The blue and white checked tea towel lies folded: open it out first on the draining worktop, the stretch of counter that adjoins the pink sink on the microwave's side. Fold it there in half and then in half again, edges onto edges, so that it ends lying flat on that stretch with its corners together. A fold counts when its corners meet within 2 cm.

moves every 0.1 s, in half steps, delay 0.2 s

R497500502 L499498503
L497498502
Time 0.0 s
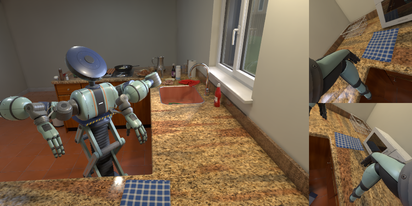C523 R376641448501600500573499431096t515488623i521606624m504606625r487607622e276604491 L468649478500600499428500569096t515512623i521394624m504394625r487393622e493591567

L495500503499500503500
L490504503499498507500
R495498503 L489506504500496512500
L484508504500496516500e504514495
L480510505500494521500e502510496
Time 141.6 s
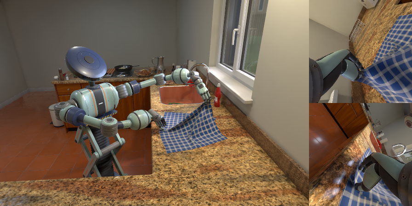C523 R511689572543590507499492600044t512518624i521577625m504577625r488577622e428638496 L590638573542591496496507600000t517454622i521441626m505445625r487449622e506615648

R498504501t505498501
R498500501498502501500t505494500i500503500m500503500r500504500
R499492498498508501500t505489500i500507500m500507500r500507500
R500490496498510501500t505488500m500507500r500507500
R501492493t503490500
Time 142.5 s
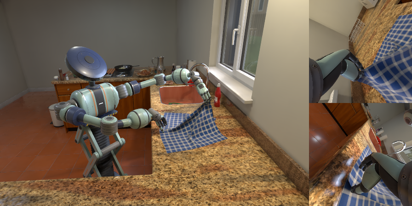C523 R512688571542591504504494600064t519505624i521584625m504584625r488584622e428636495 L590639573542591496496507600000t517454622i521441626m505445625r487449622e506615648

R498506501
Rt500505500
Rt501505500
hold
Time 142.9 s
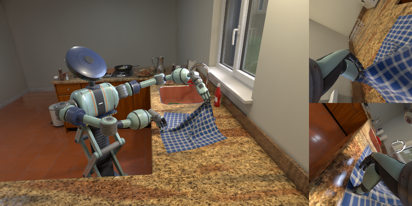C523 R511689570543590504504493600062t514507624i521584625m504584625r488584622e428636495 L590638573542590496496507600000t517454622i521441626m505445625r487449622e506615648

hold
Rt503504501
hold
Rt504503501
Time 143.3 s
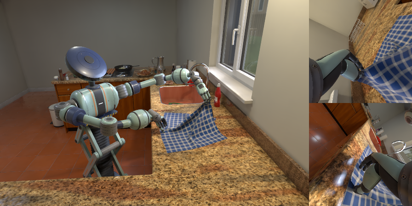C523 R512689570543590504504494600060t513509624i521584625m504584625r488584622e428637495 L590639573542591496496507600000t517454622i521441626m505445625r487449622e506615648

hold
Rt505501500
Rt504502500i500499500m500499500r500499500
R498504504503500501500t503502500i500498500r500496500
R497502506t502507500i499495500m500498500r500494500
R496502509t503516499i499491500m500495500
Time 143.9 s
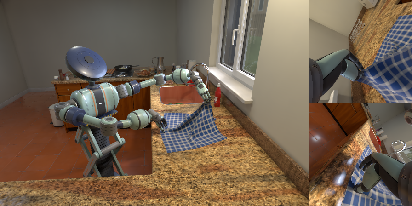C523 R512689570543590504504493600058t513511624i521584625m504584625r488584622e428636495 L590639573542591496496507600000t517454622i521441626m505445625r487449622e506615648

R497502511t504526496i499486499m500493499r500497500
R497502511t504527494i500486498m500491498r500496500
R497502511t504523494i500486497m500490498r500493500
R495500507t500487503i501504501m500498501r500497499
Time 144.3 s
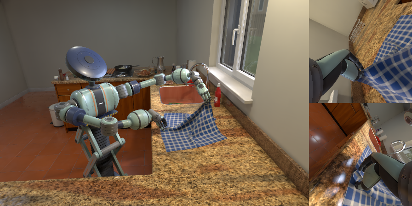C523 R512689571543590505504493600033t514527623i520572625m504578625r488578622e428637495 L590639572542591496496507600000t517454622i521441626m505445625r487449622e506615648

R496500505t499480505i501506502m500499502r500497499
R497500506t498475506i501510503
R497504506t499482502r500499500
R498504504t500485502i500504501
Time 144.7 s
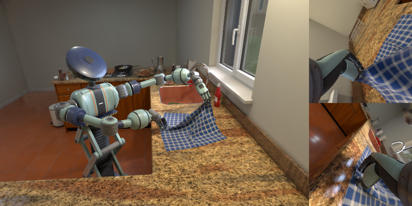C523 R511689573543590506504492600031t515527623i521571625m504573625r488573621e429637496 L590639573542591496496507600000t517454622i521441626m505445625r487449622e506615648

Rt502488501i500499500
hold
Rt504495500i500498499
R499506498t504496500
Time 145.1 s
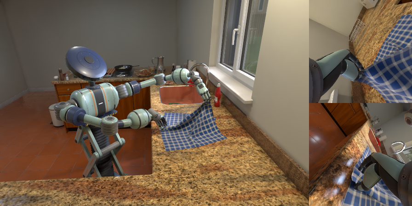C523 R511689574543590505504492600042t512516625i521575626m504573626r488573621e429637497 L590639573542591496496507600000t517454622i521441626m505445625r487449622e506615648

Rt505497500i500499499
Rt503502500i500498500m500499500r500498500
Rt503510499i500495499m500497499r500495500
Rt503516498i500492499m500496499r500494500
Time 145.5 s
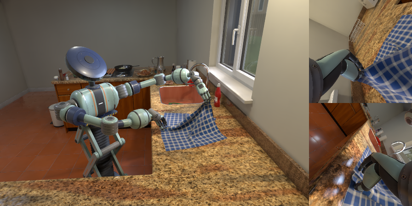C523 R511689574543590505504492600041t513516625i521572625m504573626r488573621e429637497 L590639573542591496496507600000t517454622i521441626m505445625r487449622e506615648

Rt503519496i500491498m500495498
Rt503512498i500494499m500497499r500496500
Rm500497500r500496500
Rt500497501i500497500
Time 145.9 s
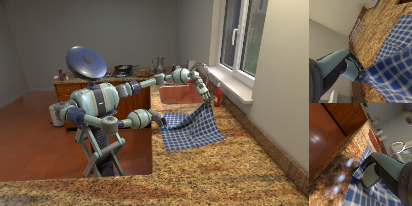C523 R512689574543590505504492600021t515532622i521567624m504568624r488567621e429637497 L590639573542591496496507600000t517454622i521441626m505445625r487449622e506615648

Rt500495502r500497500
Ri500498501
Rt500496501r500498500
Rt500496501m500500501
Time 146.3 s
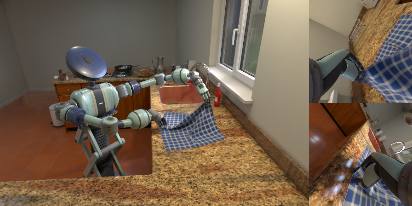C523 R511689574543590506504492600020t515532623i521566625m504566624r488563621e429637497 L590639573542591496496507600000t517454622i521441626m505445625r487449622e506615648

Rt500495501i500502500m500502501r500503501
R499506498r500505500
R499508498496500500500t500493501i501506500m500506500r500510500
Rt500495501i501503500m500502500r500505500
Rt501491501i501507501m500504500r500506500
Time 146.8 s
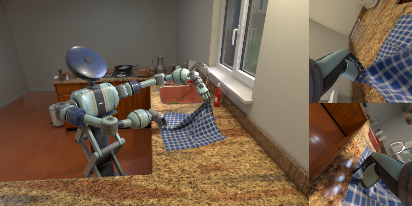C523 R511689574543590506504492600023t515529623i520566625m504568625r488565622e429637497 L590639573542591496496507600000t517454622i521441626m505445625r487449622e506615648

R498506501i501505501m500501500r500502500
R498506501496500500500t501487501i501510501m500504500r500505500
Rt502491501i501508501m500501500r500501500
Rt502489501i500512501m500503500r500504500
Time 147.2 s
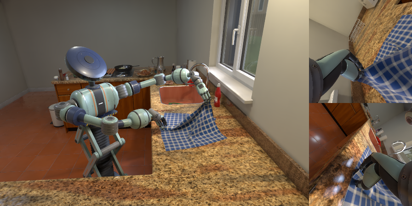C523 R512689574543590505504493600030t514525624i521568625m504572625r488572622e429637497 L590639573542591496496507600000t517454622i521441626m505445625r487449622e506615648

R498506504498498501500m500501500r500501500
Rt502489500i500514501m500505500r500505500
Rt502492500i501508500m500502500r500502500
R498506501497500499500t503489500i501509500m500505500r500505500
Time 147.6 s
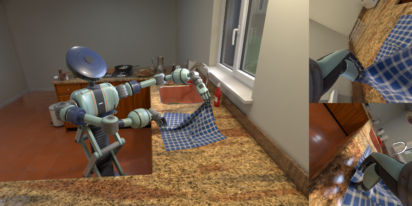C523 R512689574542590504503494600043t514518624i521577625m504574625r488575622e429636498 L590639573542591496496507600000t517454622i521441626m505445625r487449622e506615648

Rm500503500r500503500
Rt503489500i501510500m500506500r500506500
R497506502498498501500t503492500i501506500m500503500r500503500
R498506501t503489500i501508500m500506500r500506500
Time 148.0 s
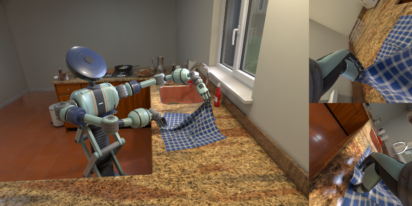C523 R512689574543590503503495600057t514510624i521585625m504579625r488580622e430636498 L590639573542591496496507600000t517454622i521441626m505445625r487449622e506615648

R498506501498500501500t503492500
Rt504489499i500508499m500507500r500507500
hold
R497506502t503491499i500508499m500507500r500507500
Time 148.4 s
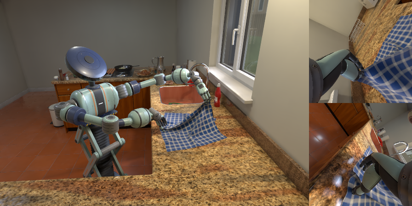C523 R512689574542590503502496600069t515503624i521591626m504585625r488585622e430636499 L590639573542591496496507600000t517454622i521441626m505445625r487449622e506615648

R498506501498500501500
Rt504490499i500506499m500507500r500507500
R497506499500498500500t504494500i501503500m500503500r500503500
Rt503493499i501505500m500506500r500506500
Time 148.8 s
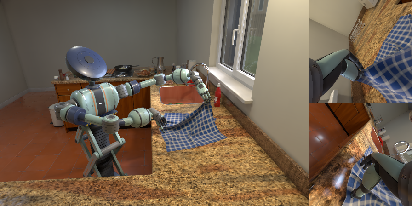C523 R512689574542591502502497600086t515494623i521599624m504592625r488593622e430636499 L590639573542591496496507600000t517454622i521441626m505445625r487449622e506615648

Rt503493499i501504501m500507500r500507500
Rt503492497i501508498m500510500r500508500
Rt503493497i501507497m501508500r500507500
Rr500505500
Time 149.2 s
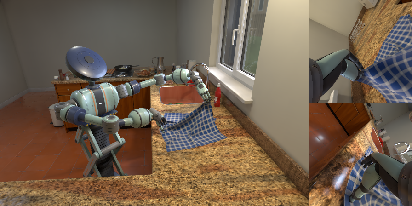C523 R512690574542591503501497600096t516486622i521606624m503600626r487601622e430636499 L590639573542591496496507600000t517454622i521441626m505445625r487449622e506615648

R497502502t502499499i501504498
Rt501502501
Rt503505502i501503499
Rt501507503
Rt502508503i502502499
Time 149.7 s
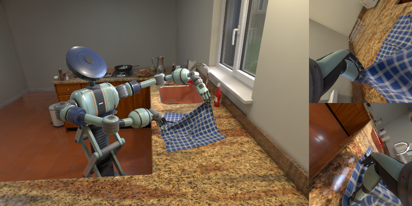C523 R512690574542591503501496600096t517482620i521608623m504606626r487607622e430636499 L590639573542591496496507600000t517454622i521441626m505445625r487449622e506615648

Rt501509503i501500500
Rt501509502i501498500
Rt501509502i501498501
Ri500497501
